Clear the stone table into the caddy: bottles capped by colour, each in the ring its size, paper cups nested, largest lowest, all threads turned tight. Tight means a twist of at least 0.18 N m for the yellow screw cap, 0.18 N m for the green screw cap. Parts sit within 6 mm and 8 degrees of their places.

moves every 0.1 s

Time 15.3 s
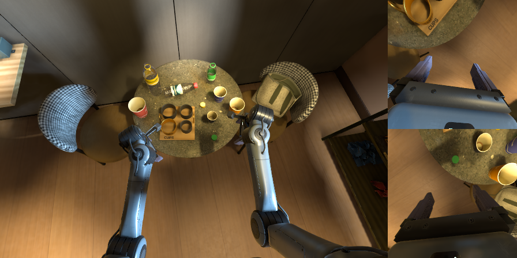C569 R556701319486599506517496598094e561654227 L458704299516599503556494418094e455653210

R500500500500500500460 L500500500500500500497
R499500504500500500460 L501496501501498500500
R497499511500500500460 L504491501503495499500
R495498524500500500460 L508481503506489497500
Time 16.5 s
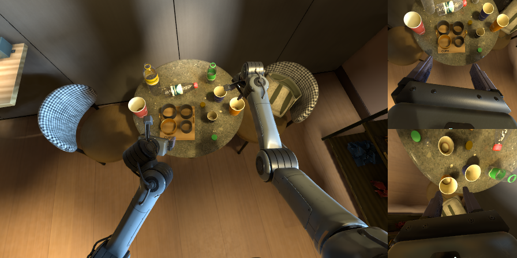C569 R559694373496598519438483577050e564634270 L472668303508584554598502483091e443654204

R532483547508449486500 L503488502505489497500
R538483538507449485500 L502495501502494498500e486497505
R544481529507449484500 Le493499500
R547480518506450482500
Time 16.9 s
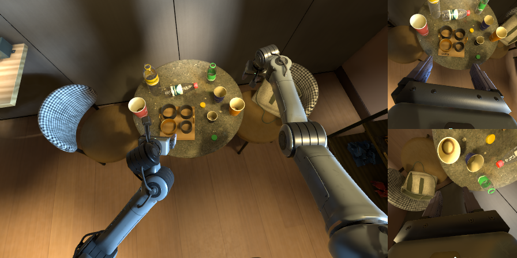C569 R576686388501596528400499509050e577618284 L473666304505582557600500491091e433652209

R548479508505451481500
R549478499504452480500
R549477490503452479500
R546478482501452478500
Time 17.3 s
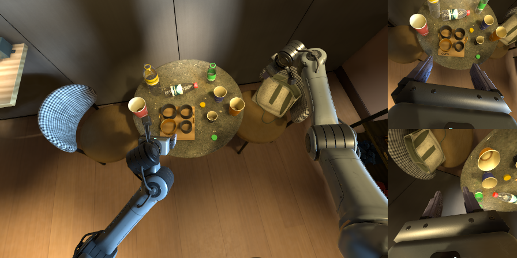C569 R598676386508593537425530440050e594616281 L473666304505582557600500491091e433652209

R542479477500453478500
R536480475499460482500
R530483475497471487500
R520488483498483493500
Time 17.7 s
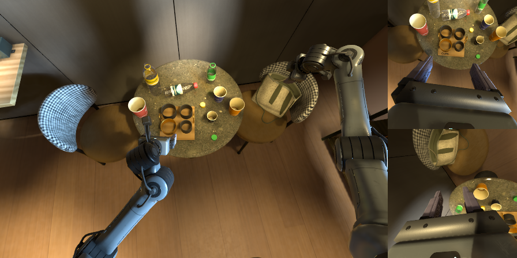C569 R613668375510591540476541412050e610616273 L473666304506582557600500491091e433653209

R511493492499494498500
R504497498
R501499500500500500500
hold
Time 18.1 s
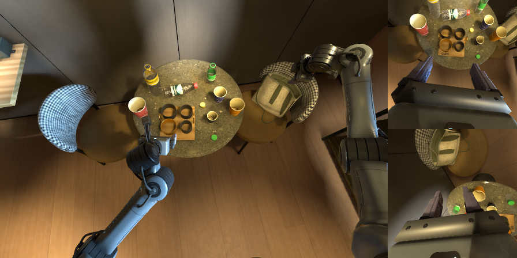C569 R615667374510591540479541411050e613615272 L473666304505582557600500491091e433652209

hold
hold
B501500504
B502499515
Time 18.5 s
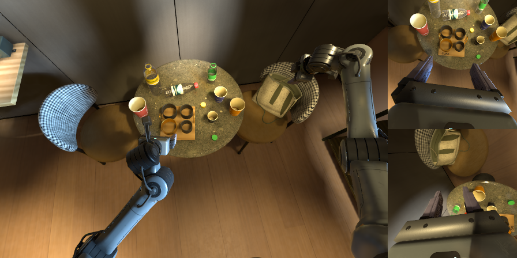C569 R615667374510591540479541411050e613615271 L473666304505582557600500491091e433652209

B504498529
B506498542
B507498554
B508497563
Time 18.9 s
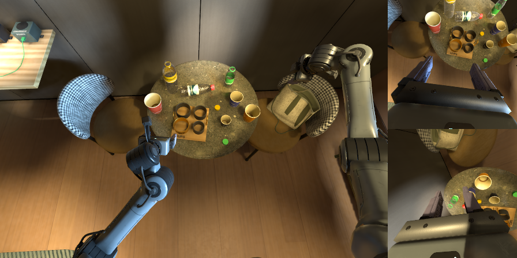C569 R615667374510591540479541411050e615615269 L473666304505582557600500491091e434652210

B510497568
B510497570
B510497570
B509497567
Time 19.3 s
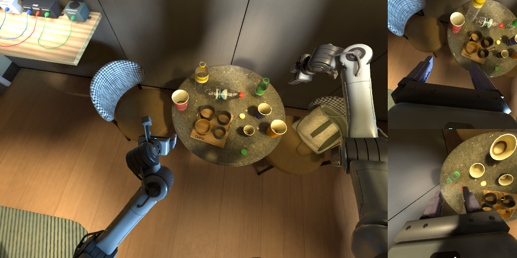C569 R615667374510591539479541411050e615615269 L473666304506582557600500491091e434653210

B508497560
B507497551
B505498540
B504499526
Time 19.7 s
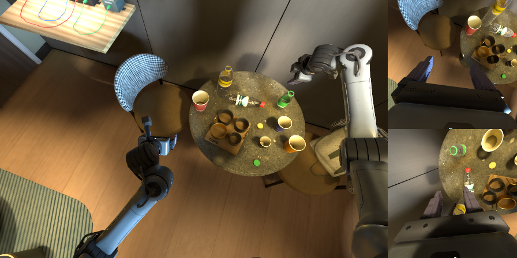C569 R615667374510591539479541411050e614615271 L473666304506582557600500491091e434653209

B502500511
hold
hold
hold
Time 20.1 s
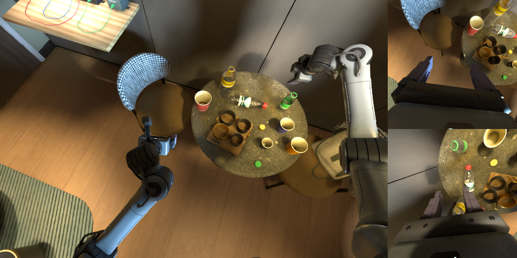C569 R615667374510591540479541411050e613615272 L473666304505582557600500491091e433652209

hold
hold
R500502500 L500502500e500502500
R500506500e500505500 L500505500e500506500
R500510500e500510500 L500510500e500510500
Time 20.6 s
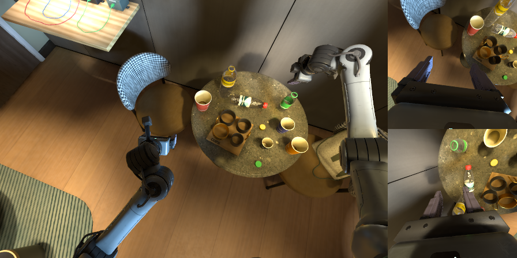C569 R615667374510591540479541411050e613615272 L473666304505582557600500491091e433652209

R500514500e500514500 L500514500e499514501
R500518500e500518500 L500518500e500518500
R500522500e500521499 L500522500e506522495
R500525500e500522499 L500526500e516524489
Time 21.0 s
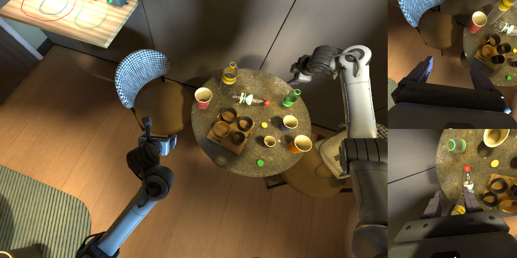C569 R615668374510591540479541411050e613614272 L473667304505582557600500491091e435652207

R500524499e500521499 L500524500e513523492
R500520500e500520500 L500521500e503520498
R499519501e500520500 L499519501e499520501
R500520500e500520500 L500519500e498520501
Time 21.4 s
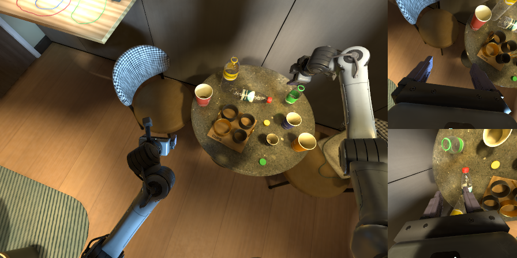C569 R615668374510591540479541411050e613616271 L472668304505582557600500491091e438654205

R500520500e500520500 L501520500e501520499
R500519500e500519500 L500519500e499520500
R500518500e500519500 L500518500e496519503
R500519500e500520500 L499520500e500520500
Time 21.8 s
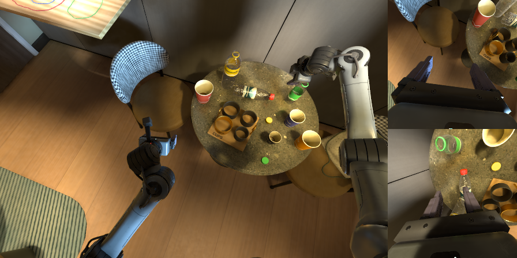C569 R615668374510591540479541411050e613615271 L473668304505582557600500491091e438653206

R500520500e500520500 L500520500e500520500
R500521499e500520500 L501521499e502520499
R500520500e500520500 L500520500e501520500
R500519500e500520500 L500519500e497519502
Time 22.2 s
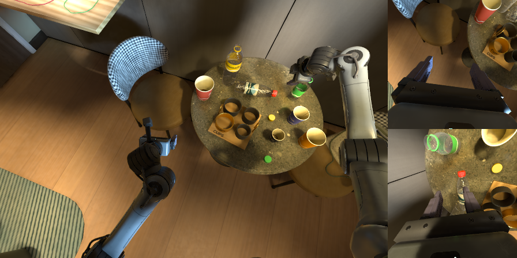C569 R615668374510591540479541411050e613615271 L473668304505582557600500491091e439653205

R500520500e500520500 L499519501e499520501
R500520500e500520500 L499520501e502521499
R501521500e500520500 L501521499e502521499
R500519500e500519501 L500519499e496519502
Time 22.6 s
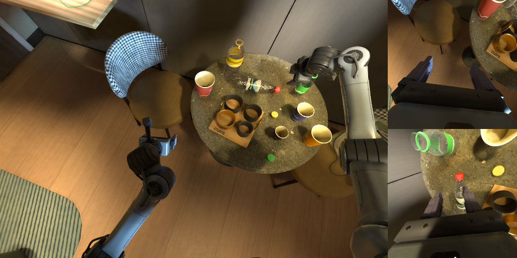C569 R615669374510591539479541411050e613615271 L473668304506582557600500491091e439653205

R500519500e500520500 L500520500e499520500
R500519501e500520500 L500520501e499520501
R500520500e500520500 L501520500e498520502
R500520500e500520500 L499519500e499520501
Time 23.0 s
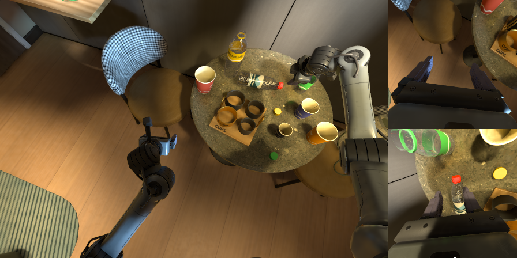C569 R615668374510591540479541411050e613614271 L473668304505582557600500491091e438652206

R500520500e500520500 L499519500e499520500
R500520500e500520500 L501520500e499520500
R500518500e500520501 L501519500e494519504
R500514500e500519501 L500515500e484516512
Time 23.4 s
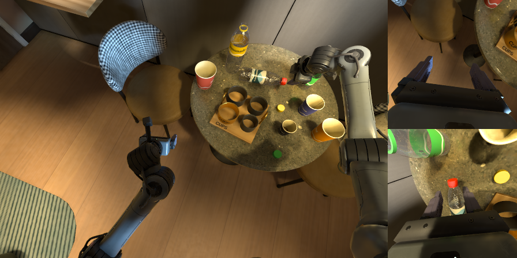C569 R615668374510591540479541411050e613614271 L473667304505582557600500491091e437652206

R499509500e500514501 L499510500e487511510
R499505500e500506501 L499505501e496506503
Re500501500 Le501502498
hold
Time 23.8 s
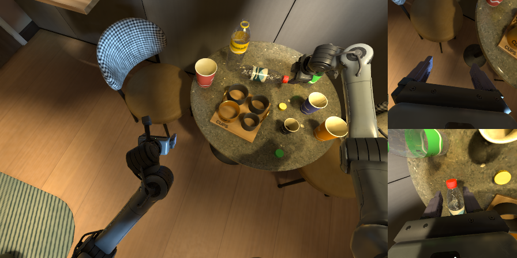C569 R615666374510591540479541411050e613615272 L473666304505582557600500491091e433652209

R500501500
hold
hold
R501505503
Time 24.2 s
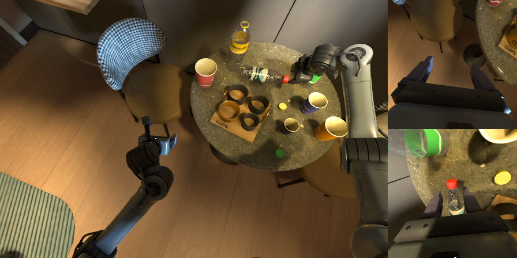C569 R615666374510591540479541411050e613615272 L473666304505582557600500491091e433652209

R502511506
R503518509
R504523511
R504525512
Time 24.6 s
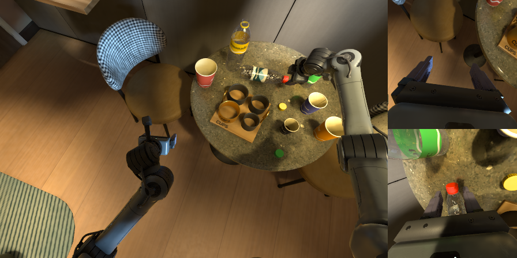C569 R616675379510591539479540411050e611614274 L473666304505582557600500491091e433652209

R504525512
R503523510
R502518508500500500460
R501513505500500500460
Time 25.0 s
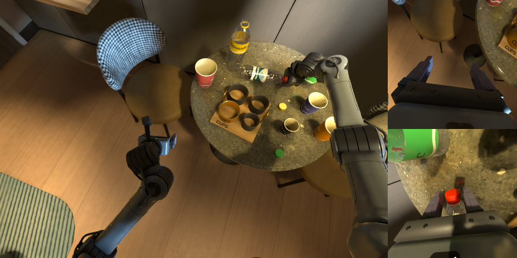C569 R617684383509592539479540411050e607612278 L473666304505582557600500491091e433652209

R500507503500500500460
R501503501
R501501501500500500460
hold
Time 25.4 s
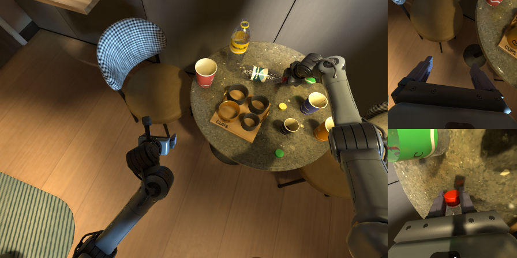C569 R618686383509592539479540411034e605611279 L473666304505582557600500491091e433652209

hold
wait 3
R499497500
R499491500
R501482500501499499500
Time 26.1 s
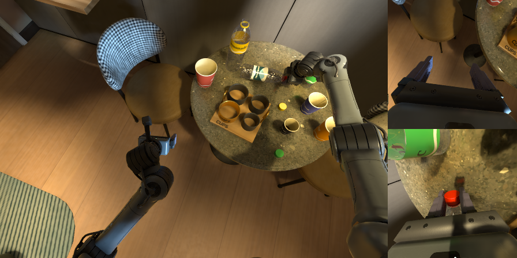C569 R617683383510591539479540411034e606611279 L473666304505582557600500491091e433652209

R502471500503497496500
R504455500507491490500
R505444498511485484500
R503443495513483481500
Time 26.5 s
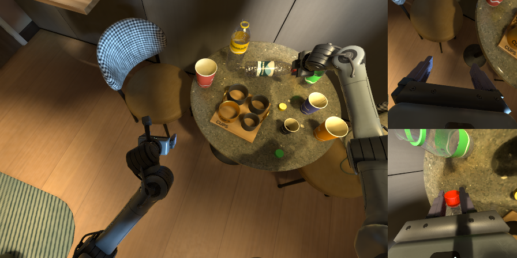C569 R619662383519583553502554416034e616612271 L473666304505582557600500491091e433652209

R498446491514482480500
R491449488514481480500
R485452486514481480500
R479456484514481480500
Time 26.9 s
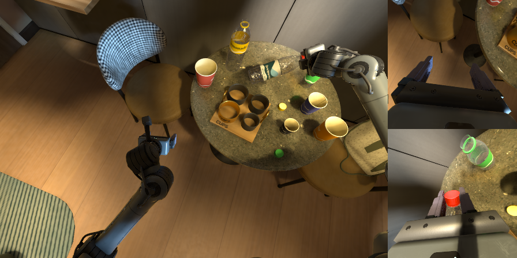C569 R615639377524562575543562435034e632607257 L473666304506582557600500491091e433653209

R472459481514481480500
R466463479514481480500
R463466478514482480500
R462470476514482480500
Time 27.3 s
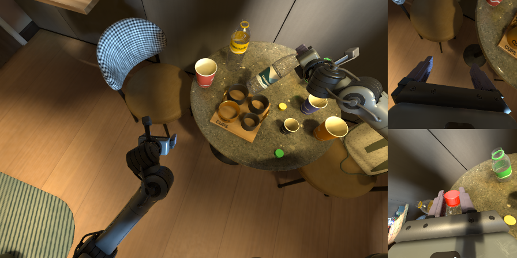C569 R600624367516538591576554464034e644595247 L473666304506582557600500491091e433653209

R462474475514481480500
R465479475514481480500
R469484476514481480500
R473490478515482480500
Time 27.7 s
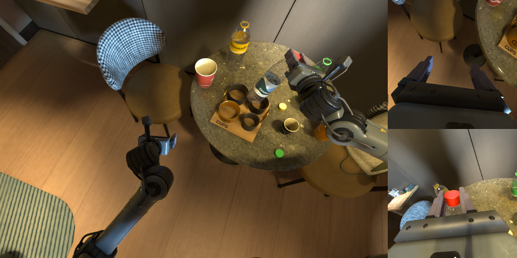C569 R586616357499519598594534494034e648588241 L473666304505582557600500491091e433652209

R478496481515482481500
R485502485513484483500
R490505490511486485500
R493506495508490489500
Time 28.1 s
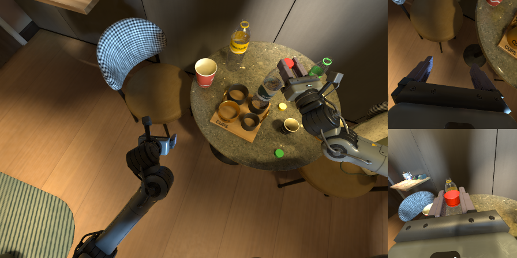C569 R578616350478503598597507522034e649587238 L473666304505582557600500491091e433652209

R496506497505494494500
hold
hold
hold
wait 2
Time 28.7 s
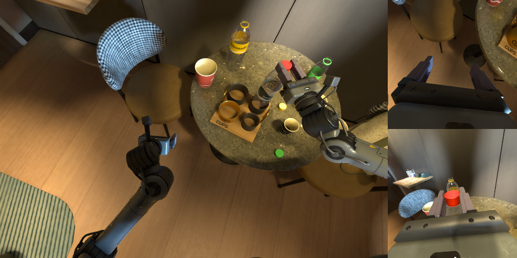C569 R578618349473500596596501527034e649587238 L473666304505582557600500491091e433652209

R500503501500500499500
R501506502
R501511502499500499500
R500514501
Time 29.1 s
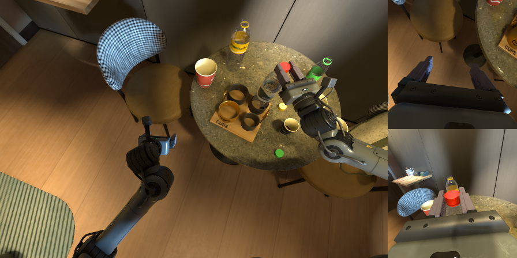C569 R578621350473501596596499527034e649589238 L473666304505582557600500491091e433652209

R500516501
R500516500
R500516500
R500516500
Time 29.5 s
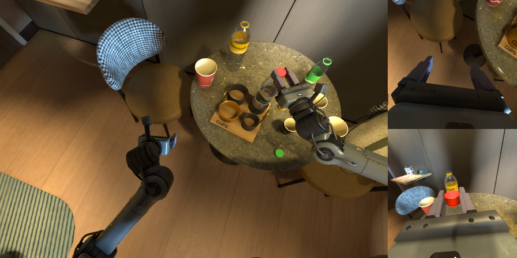C569 R578627350473501596596499527034e647594238 L473666304505582557600500491091e433652209

R500515500
R500513500
R500509500
R500506500
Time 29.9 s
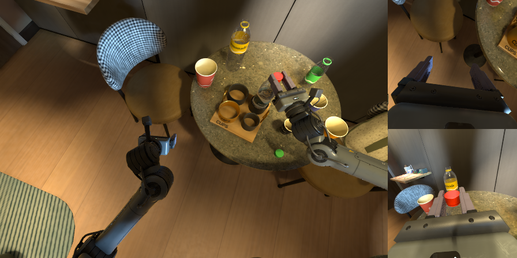C569 R578633350473501596596499527034e646598238 L473666304505582557600500491091e433652209

hold
hold
hold
R500500500
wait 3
R500500500500500500518
hold
hold
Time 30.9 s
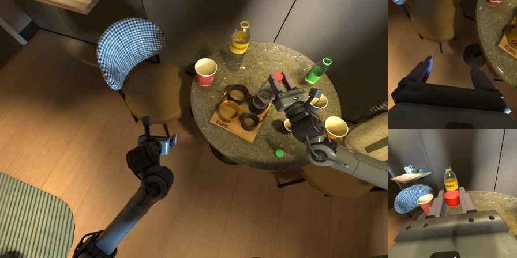C569 R578633350473501596596499527034e646598238 L473666304505582557600500491091e433652209

hold
hold
hold
hold
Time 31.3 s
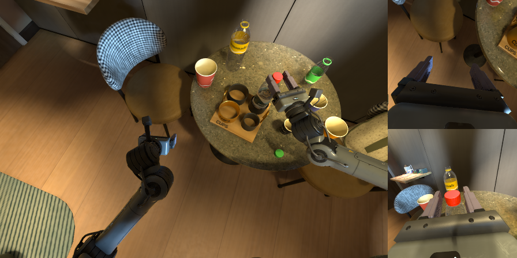C569 R578633350473501596596499527052e646598238 L473666304505582557600500491091e433652209

R501501497
R502501493
R504501486
R506501479500500499497
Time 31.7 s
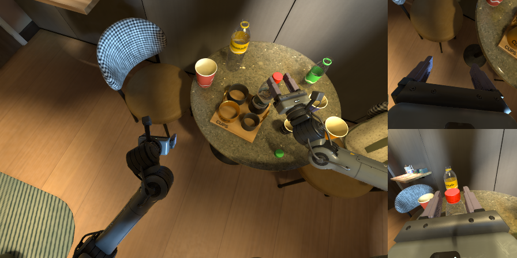C569 R579634347473501596596499527052e647596237 L473666304505582557600500491091e433652209

R502502474497500498500
R496502473493500498500
R482503477490499497500
R468506484487498496500
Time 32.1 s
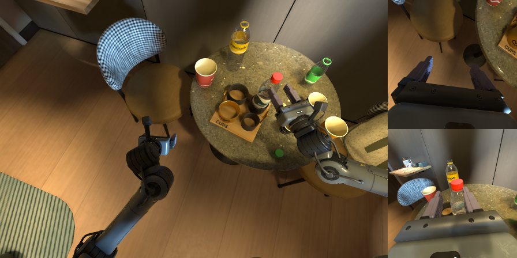C569 R576635336473512596596498528049e650589235 L473666304506582557600500491091e433652209

R454508496485498495500
R445510508484498495500
R445511520484498495500
R450511529485498495500
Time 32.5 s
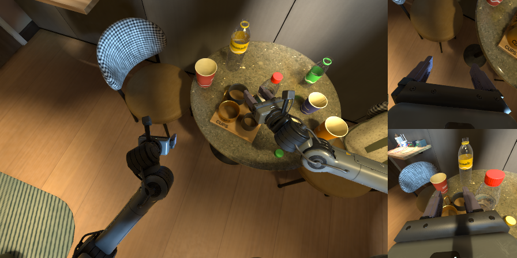C569 R554639338472536589595498531049e643601242 L473666304505582557600500491091e433652209

R457511537485499495500
R463511541485499494500
R469513545485498494500
R471515549484498495500
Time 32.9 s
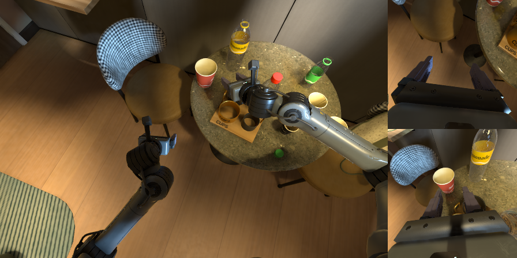C569 R537644357475556579595498532049e624615262 L473666304505582557600500491091e433652209

R473515549483498495500
R475514547483498494500
R478514542484498494500
R480513533485498494500
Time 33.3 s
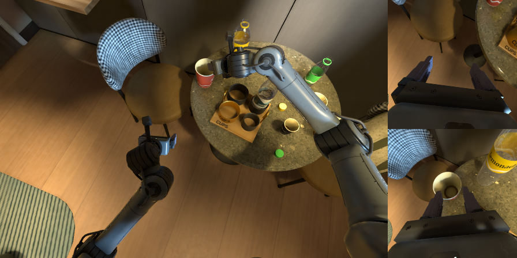C569 R526650378477575562594499535049e596612283 L473666304505582557600500491091e433652209

R481512526485498494500
R484509518488499496500
R489505511493500497500
R496504504
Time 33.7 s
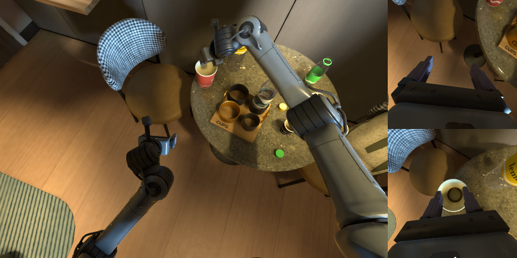C569 R518654387481586547593500537049e575601293 L472666304505582557600500491091e433652209

R500502501499500500500
hold
hold
R500505499
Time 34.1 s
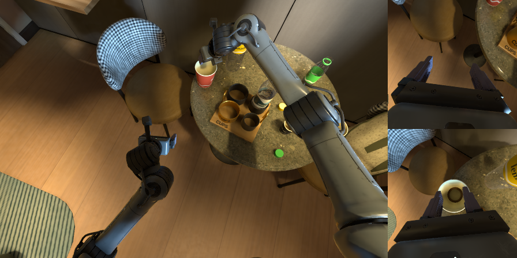C569 R518654387481587546593500538049e574600294 L473666304505582557600500491091e433652209

R501511498
R501519498500501500500 L500500499
R500523499
R500523499
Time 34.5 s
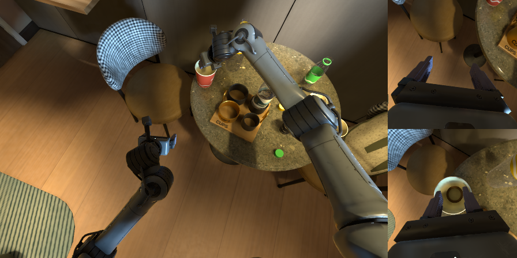C569 R518661386482587546593500537049e574604292 L473666304505582557600500491091e433652209

R500519500500500500516
R500512500
R500507500
hold
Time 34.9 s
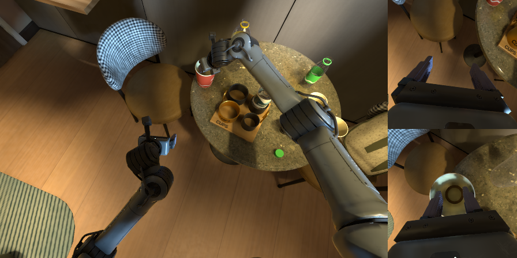C569 R518667386482587546593500537053e574605292 L473666304505582557600500491091e433652209

R500501500
hold
hold
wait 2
R500496500
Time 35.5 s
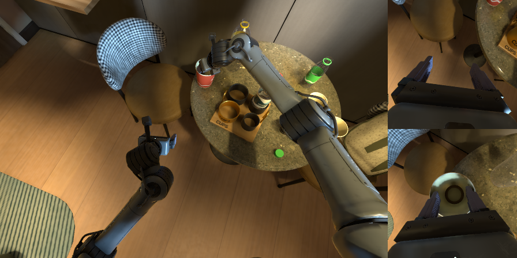C569 R518668386482587546593500537063e574605292 L473666304505582557600500491091e433652209

R500491499
R500482496
R500473491500499500500
R503463478500498500500
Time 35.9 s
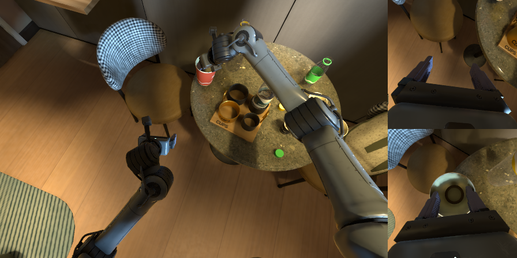C569 R518658383481587546593500538063e577604292 L473666304505582557600500491091e433652209

R508457464500497500500
R517459456500497500500
R525463455500497500500e540491494
R530467455499497499500e554469496
